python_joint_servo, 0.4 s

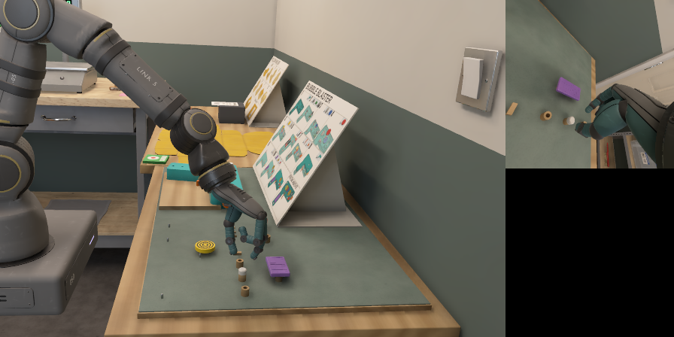R joints -18 9 -26 122 -49 23 60, 476 -106 69, -6 -16 -98, 88 -47 3, 14, tips 13 21 104, 13 58 105, 5 37 63. Torso joints 475. Base. Camera 402 -820 442, 11 95 -30, 99 -10 5
arm.servo_j([-0.316, 0.165, -0.450, 2.132, -0.851, 0.397, 1.047])
arm.gripper.move(0.014)
arm.move_thumb(0.013, 0.021, 0.104)
arm.move_index(0.013, 0.058, 0.105)
arm.move_middle(0.005, 0.037, 0.063)
torso.move(0.475)
base.move(0.000, 0.000, 0.000)

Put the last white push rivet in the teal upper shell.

arm.servo_j([-0.361, 0.256, -0.501, 2.159, -0.980, 0.309, 1.225])
arm.gripper.move(0.012)
arm.move_thumb(0.013, 0.023, 0.104)
arm.move_index(0.013, 0.056, 0.105)
